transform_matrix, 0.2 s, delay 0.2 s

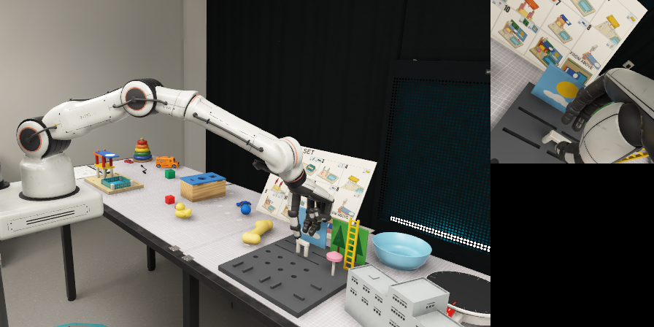R 597 -583 93, 0 1 -100, 100 -4 0, 27, tips 21 42 177, 34 91 178, 9 91 178, -14 57 94, -30 55 84. Base. Camera -312 -1273 587, 67 70 -25, 73 -68 3
matrix: 0.043 0.999 -0.004 0.597 0.999 -0.043 0.007 -0.583 0.007 -0.004 -1.000 0.093; gripper: 0.027; thumb: 0.021 0.042 0.177; index: 0.034 0.091 0.178; middle: 0.009 0.091 0.178; ring: -0.014 0.057 0.094; little: -0.030 0.055 0.084
base: 0.000 0.000 0.000

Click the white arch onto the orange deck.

matrix: 0.051 0.999 0.000 0.596 0.999 -0.051 0.000 -0.585 0.000 0.000 -1.000 0.084; thumb: 0.022 0.042 0.177; index: 0.034 0.090 0.179; ring: -0.014 0.057 0.093; little: -0.030 0.056 0.085
